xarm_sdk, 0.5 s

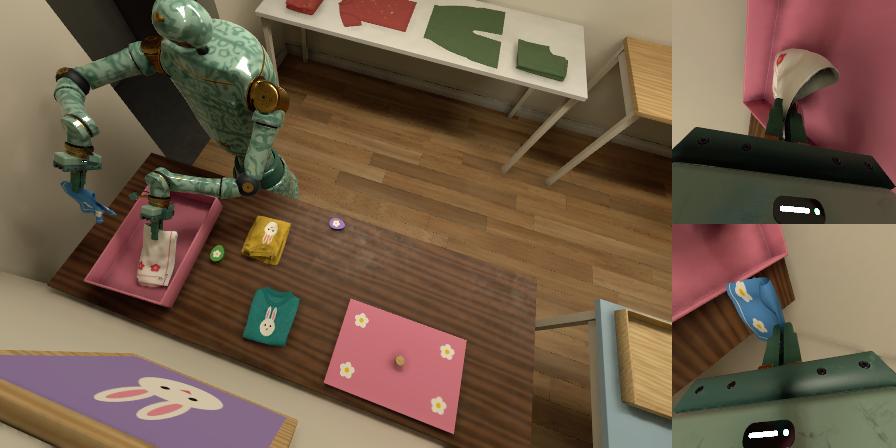R 625 -189 266, 72 1 -70, 70 1 72, 2. L 627 48 123, 75 14 -65, -63 -12 -76, 5. Base. Camera 717 778 1124, -40 -15 -90, -45 89 5
right.set_servo_cartesian([624.7, -189.3, 266.4, 134.0, 0.0, 90.4])
right.set_gripper_position(18)
left.set_servo_cartesian([626.6, 47.6, 122.7, -130.3, -0.4, -79.3])
left.set_gripper_position(40)
base.move(0.0, 0.0, 0.0)

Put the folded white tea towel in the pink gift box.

right.set_gripper_position(0)
left.set_servo_cartesian([604.8, 42.9, 104.9, -131.7, -0.3, -79.3])
left.set_gripper_position(0)
base.move(0.1, 0.0, 0.0)
